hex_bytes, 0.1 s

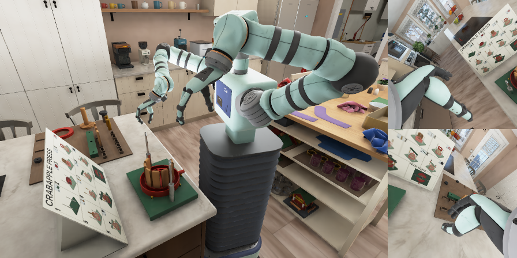R -231 468 901, 0 99 -16, -99 -2 -12, 22, tips 13 22 104, 17 57 105, 4 57 105. L 7 221 471, 0 100 0, 78 0 63, 81, tips 13 10 103, 18 -89 104, 3 -90 105. Base. Camera 644, 0 49 87, 100 -1 0

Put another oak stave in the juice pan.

804800800800800800BA68008008008008008008008008007FB7FE8028008008000008008008008008008008008008007FF7F6807
